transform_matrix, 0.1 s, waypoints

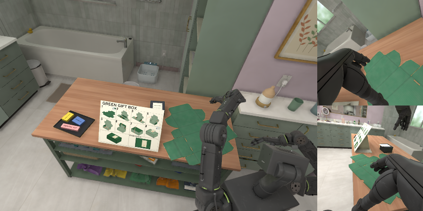R 266 -235 219, -21 55 -81, 81 57 17, 81, tips 13 -10 103, 18 89 104, 3 90 105, -11 90 102, -24 88 86. L 561 -93 307, 0 0 -100, -100 0 0, 81, tips 13 10 103, 18 -89 104, 3 -90 105, -11 -90 102, -24 -88 86. Base. Camera -84 545 1074, 67 -24 -70, -27 -96 8
right matrix: -0.551 0.806 -0.214 0.266 0.612 0.566 0.553 -0.235 0.567 0.174 -0.805 0.219; gripper: 0.081; thumb: 0.013 -0.010 0.103; index: 0.018 0.089 0.104; middle: 0.003 0.090 0.105; ring: -0.011 0.090 0.102; little: -0.024 0.088 0.086
left matrix: 0.001 -1.000 -0.001 0.561 -1.000 -0.001 0.001 -0.093 -0.001 0.001 -1.000 0.307; gripper: 0.081; thumb: 0.013 0.010 0.103; index: 0.018 -0.089 0.104; middle: 0.003 -0.090 0.105; ring: -0.011 -0.090 0.102; little: -0.024 -0.088 0.086
base: 0.000 0.000 0.000

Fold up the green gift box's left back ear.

right matrix: -0.551 0.806 -0.215 0.267 0.612 0.565 0.553 -0.236 0.568 0.173 -0.805 0.218
left matrix: 0.001 -1.000 -0.001 0.561 -1.000 -0.001 0.001 -0.094 -0.001 0.001 -1.000 0.307
base: -0.009 -0.058 0.057
